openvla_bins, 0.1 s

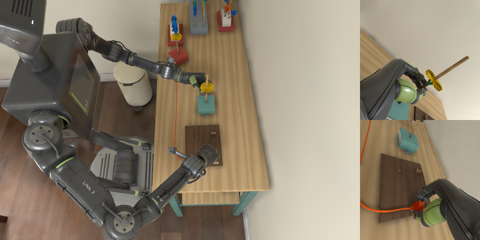R 103 167 1058, 8 48 87, 56 -75 36, 16, tips 15 31 124, 24 63 125, 6 61 125, -10 41 57, -21 40 52. L 117 -132 1125, 43 79 -44, -90 41 -15, 4, tips 16 -37 124, 24 -56 126, 7 -56 125, -10 -43 56, -22 -42 51. Base. Camera 1056, -8 -48 -87

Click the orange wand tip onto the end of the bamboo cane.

127 121 121 128 127 127 4 128 128 128 128 128 128 128 128 128 128 128 128 128 128 128 128 128 128 128 128 128 2 128 128 128 128 128 128 128 128 128 128 128 128 128 128 128 128 128 128
